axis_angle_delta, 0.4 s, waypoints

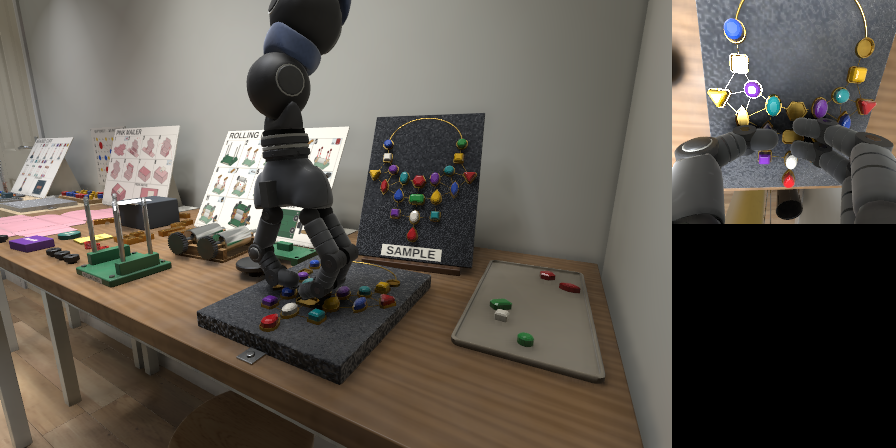R 17 -611 33, -8 -5 -100, -88 -46 10, 15, tips 0 -18 154, 15 19 160, -15 19 160. Base. Camera -388 -424 228, 84 -50 -23, -51 -86 -1

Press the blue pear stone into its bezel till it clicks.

position: -0.7 -0.6 0.7; rotation: 0.42 -0.78 -0.46 4.6; gripper: 2.3; thumb: 0.0 -0.9 1.1; index: 0.0 0.0 0.0; middle: 0.0 0.0 0.0
base: 0.0 0.0 0.0
